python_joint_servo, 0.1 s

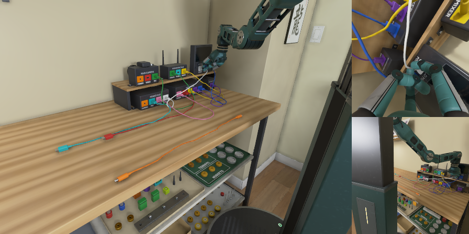R joints 55 43 59 2 -99 -32, 475 -468 142, 64 -26 -72, 66 -28 69, 16, tips 0 29 106, 8 5 150, -8 5 150. Torso joints 769. Base. Camera 136 683 370, 38 -82 -42, -90 -43 1
arm.servo_j([0.964, 0.747, 1.026, 0.041, -1.719, -0.560])
arm.gripper.move(0.016)
arm.move_thumb(0.000, 0.029, 0.106)
arm.move_index(0.008, 0.005, 0.150)
arm.move_middle(-0.008, 0.005, 0.150)
torso.move(0.769)
base.move(0.000, 0.000, 0.000)

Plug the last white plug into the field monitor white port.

arm.servo_j([0.945, 0.813, 0.902, 0.043, -1.643, -0.546])
arm.gripper.move(0.019)
arm.move_index(-0.010, -0.006, 0.138)
arm.move_middle(0.010, -0.006, 0.137)
base.move(0.000, 0.000, 0.001)
